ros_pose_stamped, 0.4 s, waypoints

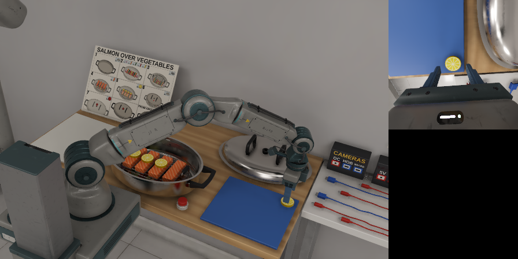R 416 -574 55, 0 0 -100, 100 -5 -1, 62. Base. Camera -764 -697 1067, 77 32 -56, 41 -91 4
pose: {position: {x: 0.4160, y: -0.5740, z: 0.0551}, orientation: {x: -0.724, y: -0.689, z: 0.001, w: 0.003}}
gripper: {position: 0.0624}
base: {forward: 0.0000, left: 0.0000, turn_left: 0.000}

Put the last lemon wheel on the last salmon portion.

pose: {position: {x: 0.4157, y: -0.5736, z: 0.0241}, orientation: {x: -0.726, y: -0.687, z: 0.002, w: -0.001}}
base: {forward: 0.0003, left: 0.0000, turn_left: 0.001}
